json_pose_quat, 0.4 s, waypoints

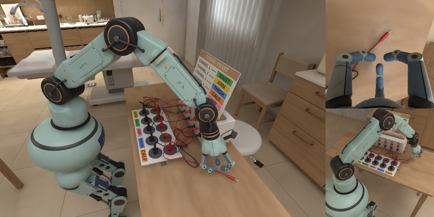R 524 -369 48, 20 -30 -93, -45 -87 18, 21, tips 0 -19 133, 16 9 133, -16 9 133. Base. Camera 232 -704 612, 18 80 -57, 97 -24 -2
{"arm": {"position": [0.524, -0.369, 0.048], "rotation": [0.124, 0.959, -0.217, 0.133], "gripper": 0.021, "thumb": [0.000, -0.019, 0.133], "index": [0.016, 0.009, 0.133], "middle": [-0.016, 0.009, 0.133]}, "base": [0.000, 0.000, 0.000]}

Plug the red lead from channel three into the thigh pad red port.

{"arm": {"position": [0.568, -0.393, 0.014], "rotation": [0.123, 0.960, -0.213, 0.132], "thumb": [0.000, -0.018, 0.132]}}
